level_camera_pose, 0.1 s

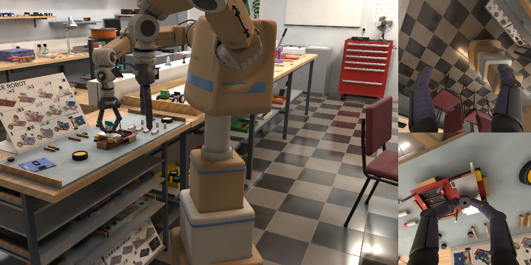R -374 506 1536, 0 100 0, -74 0 -67, 18, tips 0 -17 145, 0 18 146. L -140 288 995, 0 100 0, -24 0 97, 126, tips 0 75 146, 0 -74 147. Base. Camera 588, 0 32 95, 100 -2 0
R406626634500600500426500433018t500500500i500500500 L465572499500600500476500597126t500500500i500500500 B500500500

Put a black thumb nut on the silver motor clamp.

R407626634500600500403500476003t500512496i500483493
